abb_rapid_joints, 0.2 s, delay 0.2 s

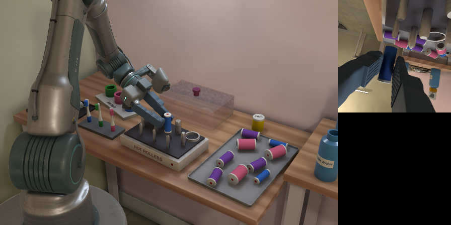R joints -29 36 113 -51 78 155, 467 26 140, -1 -87 -49, 100 -3 4, 20. Torso joints 112. Base. Camera -367 -624 780, 68 53 -51, 60 -80 -2
MoveAbsJ [-28.9,36.0,112.8,-50.6,78.4,155.4], vmax, fine, tool0;
g_MoveTo 19.8;
Set_torso [112.2];
Set_base [0.0,0.0,0.0];

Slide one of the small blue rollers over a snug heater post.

MoveAbsJ [-28.9,38.1,112.9,-51.1,76.9,157.3], vmax, fine, tool0;
g_MoveTo 0.1;
